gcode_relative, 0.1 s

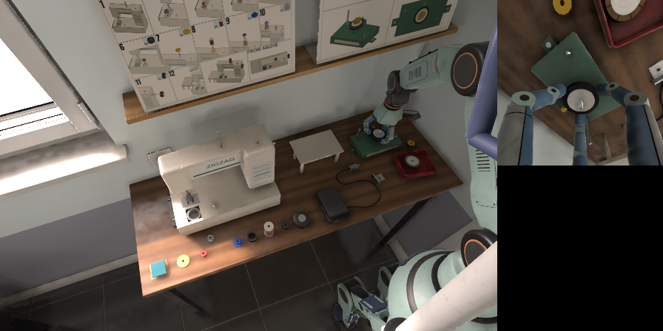R 512 -135 826, 0 0 -100, -42 91 0, 52, tips 0 -33 146, 31 18 147, -30 17 147. Base. Camera -41 505 1740, 53 -11 -84, -30 -95 -6

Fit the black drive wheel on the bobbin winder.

G91 G1 X0.0 Y0.0 Z0.0 A0.0 B0.0 C0.0 S60.2
M100 (thumb) 0.0 -2.6 0.0
M100 (index) 1.6 1.3 0.0
M100 (middle) -1.6 0.3 0.0
